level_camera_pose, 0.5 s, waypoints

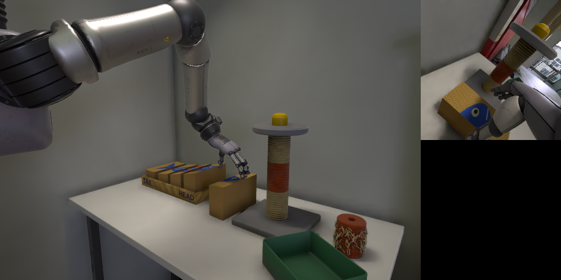R 65 223 754, 17 97 17, 72 0 -69, 81, tips 12 -11 103, 18 89 104, 3 89 105, -11 91 102. Base. Camera 1090, 0 17 98, 100 1 0
R516556438517597517572500431081t500500500i500500500m500500500r500500500 B500500500

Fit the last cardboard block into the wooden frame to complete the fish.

R517560438517597517572500430079t500507502i500494501m500494500r500493500
